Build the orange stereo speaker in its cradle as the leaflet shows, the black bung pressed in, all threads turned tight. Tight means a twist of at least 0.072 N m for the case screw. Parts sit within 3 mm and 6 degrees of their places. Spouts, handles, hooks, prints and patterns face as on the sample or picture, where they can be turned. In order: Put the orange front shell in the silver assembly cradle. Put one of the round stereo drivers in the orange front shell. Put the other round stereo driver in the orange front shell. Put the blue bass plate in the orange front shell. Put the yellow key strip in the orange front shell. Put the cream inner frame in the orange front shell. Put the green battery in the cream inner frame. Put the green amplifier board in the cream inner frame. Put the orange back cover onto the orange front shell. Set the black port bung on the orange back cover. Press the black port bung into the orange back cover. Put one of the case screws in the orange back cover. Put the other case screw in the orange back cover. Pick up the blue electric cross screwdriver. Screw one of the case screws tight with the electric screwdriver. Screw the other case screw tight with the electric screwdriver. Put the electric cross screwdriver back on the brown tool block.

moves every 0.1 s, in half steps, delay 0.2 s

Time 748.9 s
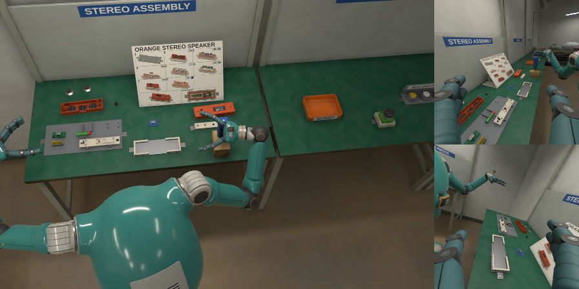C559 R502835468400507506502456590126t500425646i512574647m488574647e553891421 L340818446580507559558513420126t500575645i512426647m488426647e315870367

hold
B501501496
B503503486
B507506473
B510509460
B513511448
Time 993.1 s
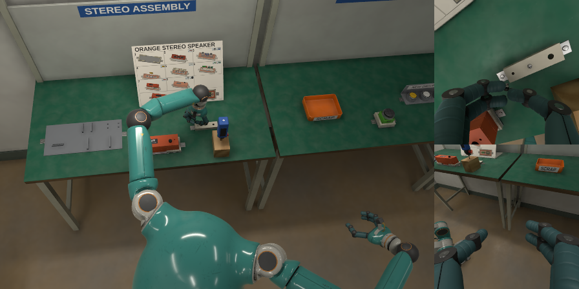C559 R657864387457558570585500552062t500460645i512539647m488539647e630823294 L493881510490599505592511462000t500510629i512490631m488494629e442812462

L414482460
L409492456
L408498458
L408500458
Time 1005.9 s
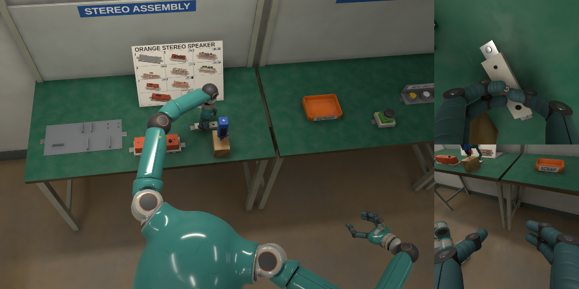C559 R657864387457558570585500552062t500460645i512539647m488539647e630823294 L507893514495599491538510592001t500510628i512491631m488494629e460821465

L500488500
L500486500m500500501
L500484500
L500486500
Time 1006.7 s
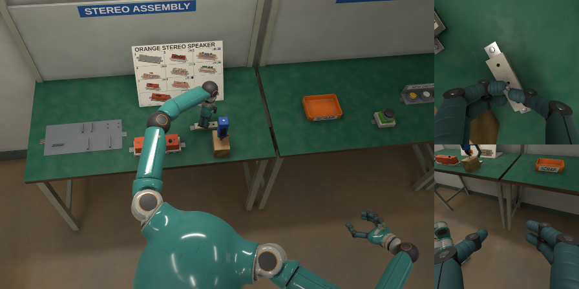C559 R657864387457558570585500552062t500460645i512539647m488539647e630823294 L507888514495599491538510592001t500511629i512491631m488494630e460818464

hold
L498494499499496502500
L494488495499494502500
L485476487500488500500
L476468482500480500500
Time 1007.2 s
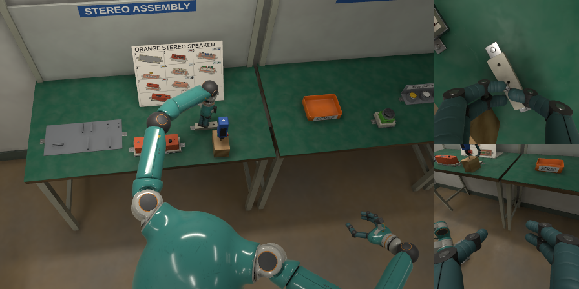C559 R657864387457558570585500552062t500460645i512539647m488539647e630823294 L507887514495599491537510592001t500511629i512491631m488494630e460818464

L467464478500472500500
L462468471500468500500
L460476470500466500500
L460488470500466500500
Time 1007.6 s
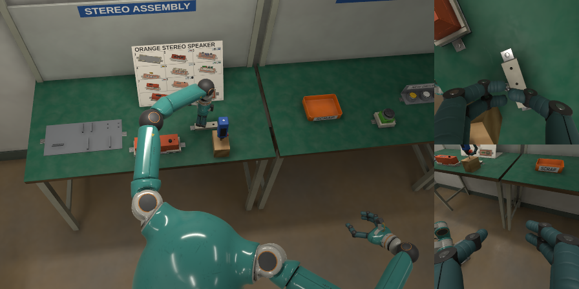C559 R657864387457558570585500552062t500460645i512539647m488539647e630823294 L502881510496599490524510597001t500511629i512491631m488494630e452813463

L459496471498466499500
L457500470498466499500e444482483
L460500470500466500500
L460498470499466502500
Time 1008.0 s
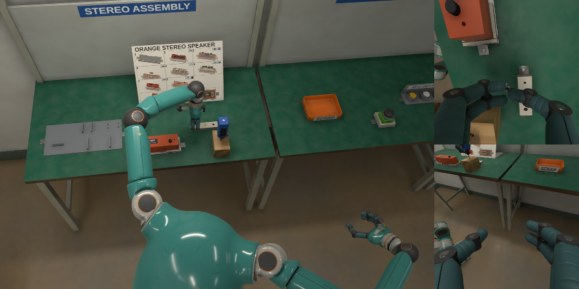C559 R657864387457557570585500552062t500460645i512539647m488539647e630823294 L493878503500600491498509600001t500511629i512491631m488494630e438808460

L459496471499464502500
L459496471500464500500
L460492470500466500500
L460490470498468499500
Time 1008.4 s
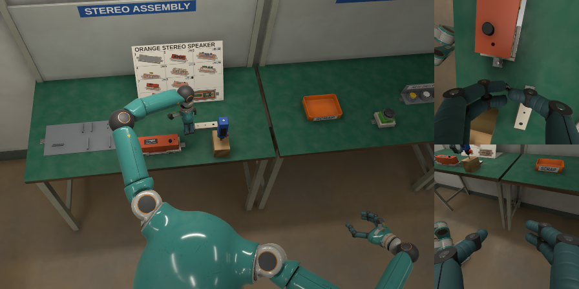C559 R657864387457557570585500553062t500460645i512539647m488539647e630823294 L484878497502600491472509595001t500511629i512491631m488494630e426805456

L462494474500470500500
L468498476500472500500
L477506481499480502500
L483512489499488502500
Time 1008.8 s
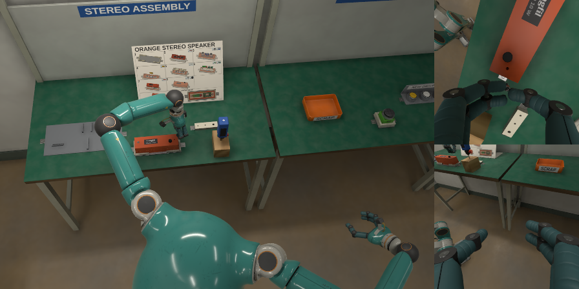C559 R657864387457557570585500552062t500460645i512539647m488539647e630823294 L476876490505600492449509585001t500511629i512491631m488494630e415804450

L491514495
L498510499500498500500t500498499i500502500
hold
hold
